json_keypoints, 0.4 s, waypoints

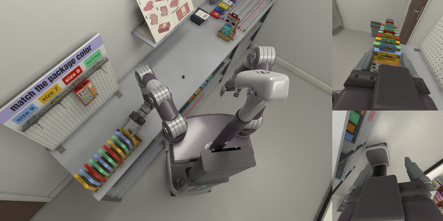R 345 -228 215, 0 0 -100, 0 -100 0, 94. L 152 457 201, -69 70 -19, 71 70 0, 74. Base. Camera -292 293 1435, 41 -7 -91, -11 -99 2
{"right": {"points": [344.8, -227.4, 335.4, 344.6, -170.5, 215.3, 344.6, -284.5, 215.4]}, "left": {"points": [234.7, 372.9, 223.6, 185.1, 489.7, 200.8, 118.3, 423.5, 200.9]}, "base": [0.0, 0.0, 0.000]}

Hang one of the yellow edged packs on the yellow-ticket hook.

{"right": {"points": [345.3, -227.9, 335.1, 345.0, -171.0, 215.0, 345.0, -285.0, 215.2]}, "left": {"points": [234.8, 372.4, 224.1, 178.0, 481.9, 201.5, 126.0, 430.5, 201.5]}, "base": [-0.1, 0.0, 0.000]}
